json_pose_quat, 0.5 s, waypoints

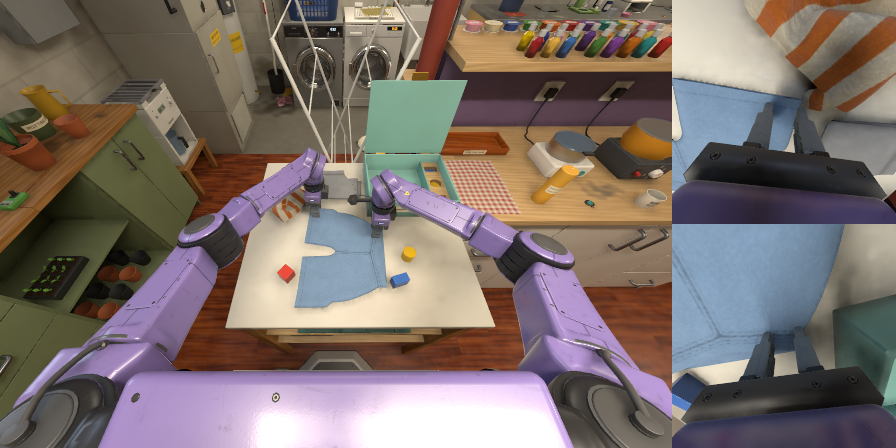R 543 -136 15, 0 0 -100, 100 -7 0, 30. L 631 71 15, 0 0 -100, 100 -7 0, 31. Base. Head 0 55. Camera 121 0 651, 57 0 -82, 0 -100 0
{"right": {"position": [0.543, -0.136, 0.015], "rotation": [0.002, 0.731, 0.682, 0.001], "gripper": 0.030}, "left": {"position": [0.631, 0.071, 0.015], "rotation": [0.000, -0.732, -0.682, -0.001], "gripper": 0.031}, "base": [0.000, 0.000, 0.000], "head": [-0.001, 0.959]}

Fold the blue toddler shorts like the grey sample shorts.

{"right": {"position": [0.534, -0.135, 0.012], "rotation": [0.004, 0.732, 0.682, 0.002], "gripper": 0.012}, "left": {"position": [0.623, 0.072, 0.012], "rotation": [0.002, -0.732, -0.681, 0.001], "gripper": 0.012}, "head": [0.001, 0.959]}
